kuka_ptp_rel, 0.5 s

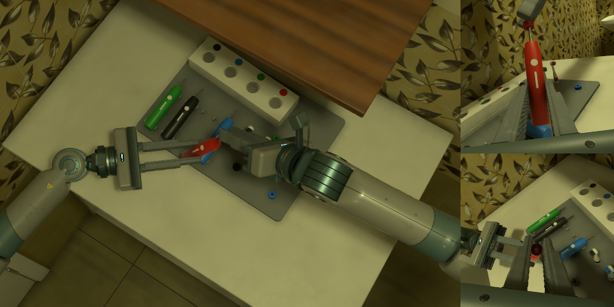R joints 85 56 -83 118 74 -42 -121, 666 -138 1035, 53 61 -58, 34 -79 -52, 16. L joints 46 26 -52 86 -58 41 -79, 669 -60 928, 14 -99 -8, -98 -12 -14, 26. Torso joints 663. Base. Camera 234 -137 2109, 34 0 -94, -1 -100 0

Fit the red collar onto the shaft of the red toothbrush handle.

R: PTP_REL {A1 -0.84, A2 -0.71, A3 -0.14, A4 -0.03, A5 -1.73, A6 0.25, A7 1.12}
R: GRIP(0.0)
L: GRIP(0.0)
